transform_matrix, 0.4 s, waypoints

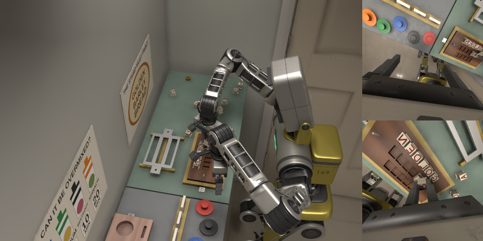R 374 -79 80, 0 0 -100, 84 -54 0, 19. L 325 229 242, 0 0 -100, 7 -100 0, 110. Base. Camera 345 1084 1382, 8 -70 -71, -99 -10 -2
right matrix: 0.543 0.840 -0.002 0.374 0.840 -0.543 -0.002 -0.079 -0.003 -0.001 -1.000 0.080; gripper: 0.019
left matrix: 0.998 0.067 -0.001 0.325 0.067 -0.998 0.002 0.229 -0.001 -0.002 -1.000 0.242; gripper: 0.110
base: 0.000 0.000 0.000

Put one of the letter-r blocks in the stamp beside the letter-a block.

right matrix: 0.138 0.990 0.000 0.366 0.990 -0.138 -0.004 -0.050 -0.004 0.001 -1.000 0.074; gripper: 0.000
left matrix: 0.998 0.064 -0.001 0.325 0.064 -0.998 0.001 0.229 -0.001 -0.001 -1.000 0.243
base: 0.000 0.000 -0.001
